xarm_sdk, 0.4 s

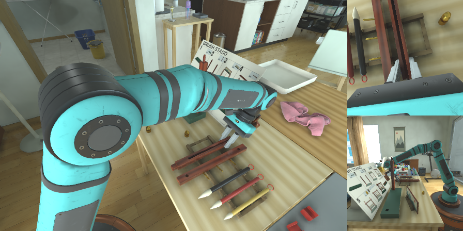R 712 -177 36, -46 20 -87, 40 92 0, 24. Camera 250 -283 571, 58 47 -67, 62 -78 -1
arm.set_servo_cartesian([712.3, -177.2, 35.9, -179.8, -30.0, 156.6])
arm.set_gripper_position(183)

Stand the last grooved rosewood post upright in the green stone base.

arm.set_servo_cartesian([711.7, -174.0, 123.7, -183.0, -27.4, 160.3])
arm.set_gripper_position(2)
